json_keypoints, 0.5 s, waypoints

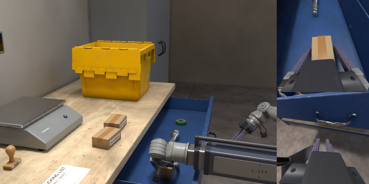R 494 -32 30, 16 73 -66, 85 -45 -29, 20. L 479 335 19, 50 -50 -71, -71 -70 0, 80. Camera -443 971 673, 84 -46 -28, -48 -88 -1
{"right": {"points": [474.3, -119.8, 109.8, 476.5, -23.0, 36.1, 510.7, -41.1, 24.4]}, "left": {"points": [419.3, 395.1, 104.1, 443.4, 299.8, 19.0, 514.3, 370.2, 19.1]}}

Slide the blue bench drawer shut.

{"right": {"points": [476.1, -118.4, 110.0, 478.4, -21.5, 36.4, 512.5, -39.6, 24.7]}, "left": {"points": [441.6, 373.4, 159.4, 488.3, 255.3, 131.6, 559.2, 325.7, 131.4]}}
